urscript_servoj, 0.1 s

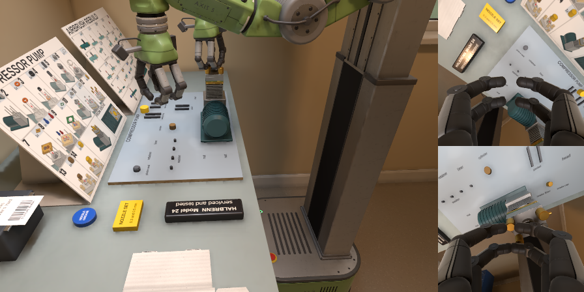R joints -31 -30 77 62 124 150 -96, 366 3 999, -11 5 -99, -39 -92 0, 10, tips 18 -13 131, 18 13 131, -18 6 130, -18 -6 129. L joints 6 -14 66 61 120 147 -115, 490 238 1007, 0 0 -100, 65 -76 0, 15, tips 19 15 131, 18 -16 131, -18 -15 130, -18 15 130. Torso joints 828. Base. Camera 389 846 1278, -4 -83 -55, -100 5 0
servoj([-0.5451, -0.5151, 1.3431, 1.0881, 2.1616, 2.6242, -1.6742]) # right
rq_move(235) # right
set_thumb([0.018, -0.013, 0.131]) # right
set_index([0.018, 0.013, 0.131]) # right
set_middle([-0.018, 0.006, 0.130]) # right
set_ring([-0.018, -0.006, 0.129]) # right
servoj([0.0982, -0.2391, 1.1462, 1.0571, 2.0988, 2.5725, -2.0058]) # left
rq_move(225) # left
set_thumb([0.019, 0.015, 0.131]) # left
set_index([0.018, -0.016, 0.131]) # left
set_middle([-0.018, -0.015, 0.130]) # left
set_ring([-0.018, 0.015, 0.130]) # left
set_torso([0.828])
set_base([0.000, 0.000, 0.0000])

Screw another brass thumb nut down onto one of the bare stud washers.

servoj([-0.5376, -0.4444, 1.1662, 1.2583, 2.1681, 2.6466, -1.1797]) # right
rq_move(255) # right
set_thumb([0.018, -0.008, 0.128]) # right
set_index([0.018, 0.003, 0.126]) # right
set_middle([-0.018, 0.001, 0.127]) # right
set_ring([-0.018, -0.001, 0.127]) # right
servoj([0.0984, -0.2365, 1.1439, 1.0559, 2.0996, 2.5718, -2.0055]) # left
set_base([0.000, 0.000, 0.0001])
